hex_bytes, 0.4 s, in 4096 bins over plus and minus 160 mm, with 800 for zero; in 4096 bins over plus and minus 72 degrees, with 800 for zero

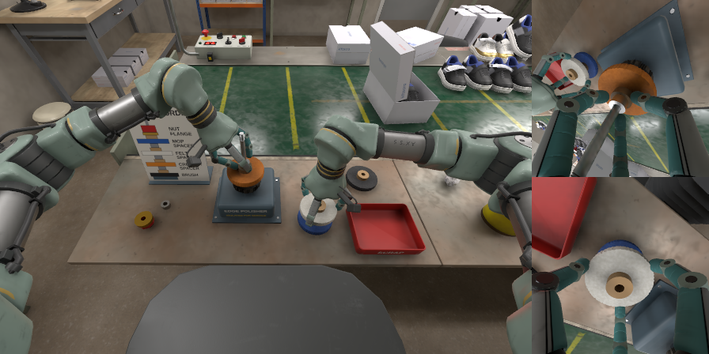R 140 529 335, 0 100 0, -100 0 -1, 91, tips 0 -55 147, 46 26 146, -45 25 147. L -59 431 408, 46 89 1, -89 46 0, 36, tips 0 25 146, 23 -14 146, -23 -13 146. Base. Head 0 50. Camera 1384, 0 77 64, 100 0 0

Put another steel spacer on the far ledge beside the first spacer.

7F78028B880080080076B800800800800800800800800800800800800800800800BC1800800800800800800800800800800800800800800
